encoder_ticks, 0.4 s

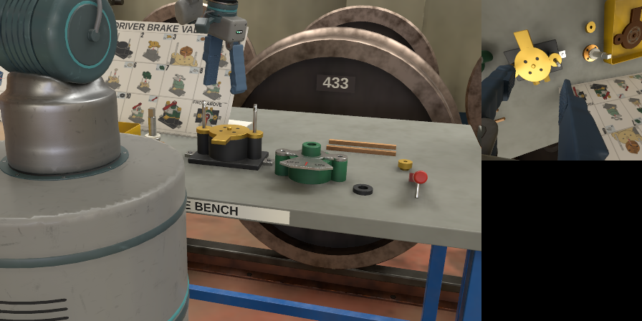R joints 25 25 114 18 39 5, 502 -165 1022, 12 15 -98, 67 72 20, 74. Torso joints 247. Camera -670 -273 1251, 94 3 -33, 4 -100 1
2329,2333,3346,2247,2495,2103,74,247

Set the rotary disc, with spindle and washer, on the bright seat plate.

2259,2354,3329,2203,2553,1762,74,247
